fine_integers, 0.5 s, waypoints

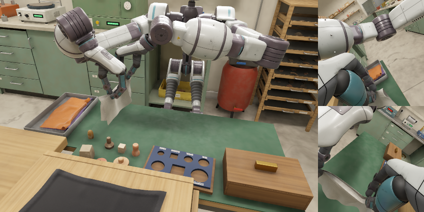R 810 -248 182, -1 -11 -99, 7 99 -11, 0, tips 23 51 151, 31 71 154, 6 69 153. L 651 -238 180, 1 -15 -99, 5 99 -15, 0, tips 21 -51 151, 30 -69 154, 6 -68 153. Camera 1501 22 576, -84 -11 -53, -15 99 3
80955,-24797,18185,-1123,-31308,1671,0,2293,5122,15130,3052,7065,15387,584,6913,15340,65150,-23777,17984,742,31223,-2422,0,2130,-5061,15143,2963,-6874,15404,601,-6818,15288

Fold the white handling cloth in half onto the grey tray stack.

80976,-31940,18165,-1147,-31213,2266,0,2353,6257,14713,2948,6146,15079,624,6617,15227,65078,-30953,17848,486,31145,-3234,0,2355,-6190,14705,2892,-5931,15071,614,-6573,15184
